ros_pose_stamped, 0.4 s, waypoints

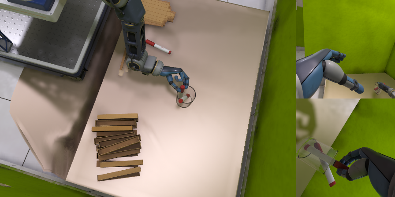R 820 -288 126, 68 -63 -38, 70 71 8, 12, tips 12 26 104, 20 51 105, 5 52 105, -8 36 46. L 595 198 485, 29 -85 -43, -95 -19 -26, 81, tips 13 10 103, 18 -89 104, 3 -89 105, -11 -90 102. Camera 800 -653 1091, -10 28 -95, 96 28 -2
right_pose: {position: {x: 0.8199, y: -0.2880, z: 0.1258}, orientation: {x: 0.337, y: 0.760, z: -0.182, w: 0.525}}
right_gripper: {position: 0.0122}
right_thumb: {thumb_x: 0.0123, thumb_y: 0.0265, thumb_z: 0.1040}
right_index: {index_x: 0.0201, index_y: 0.0510, index_z: 0.1050}
right_middle: {middle_x: 0.0049, middle_y: 0.0516, middle_z: 0.1049}
right_ring: {ring_x: -0.0084, ring_y: 0.0359, ring_z: 0.0464}
left_pose: {position: {x: 0.5955, y: 0.1977, z: 0.4854}, orientation: {x: 0.610, y: -0.586, z: 0.474, w: 0.245}}
left_gripper: {position: 0.0806}
left_thumb: {thumb_x: 0.0126, thumb_y: 0.0103, thumb_z: 0.1033}
left_index: {index_x: 0.0178, index_y: -0.0890, index_z: 0.1043}
left_middle: {middle_x: 0.0033, middle_y: -0.0895, middle_z: 0.1053}
left_ring: {ring_x: -0.0106, ring_y: -0.0901, ring_z: 0.1021}

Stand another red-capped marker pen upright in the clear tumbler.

right_pose: {position: {x: 0.8199, y: -0.2881, z: 0.1262}, orientation: {x: 0.337, y: 0.760, z: -0.182, w: 0.525}}
right_gripper: {position: 0.0164}
right_thumb: {thumb_x: 0.0123, thumb_y: 0.0230, thumb_z: 0.1041}
right_index: {index_x: 0.0202, index_y: 0.0544, index_z: 0.1050}
right_middle: {middle_x: 0.0050, middle_y: 0.0549, middle_z: 0.1050}
right_ring: {ring_x: -0.0084, ring_y: 0.0360, ring_z: 0.0463}
left_pose: {position: {x: 0.5954, y: 0.1978, z: 0.4854}, orientation: {x: 0.610, y: -0.586, z: 0.474, w: 0.245}}
